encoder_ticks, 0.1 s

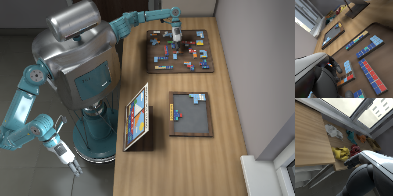R joints 48 56 -13 124 56 -101 36, 474 -330 230, 0 0 -100, 100 0 0, 96, tips 15 -12 123, 21 106 124, 4 106 125. L joints -44 36 74 89 96 -90 -79, 132 613 44, 0 1 -100, -87 49 0, 32, tips 16 -14 108, 16 -79 109, 6 -44 74. Torso joints 289. Base. Camera 1015 -354 1299, -45 36 -82, 65 76 -2
2589,2683,1901,3464,2689,894,2454,96,15,-12,123,21,106,124,4,106,125,1553,2460,2886,3061,3140,1021,1144,32,16,-14,108,16,-79,109,6,-44,74,289,0,0,2048

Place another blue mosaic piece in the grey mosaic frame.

2590,2683,1900,3465,2688,893,2454,96,15,-12,123,21,106,124,4,106,125,1520,2457,2943,2935,3155,975,1037,32,16,-14,108,16,-79,109,6,-44,74,289,0,0,2048
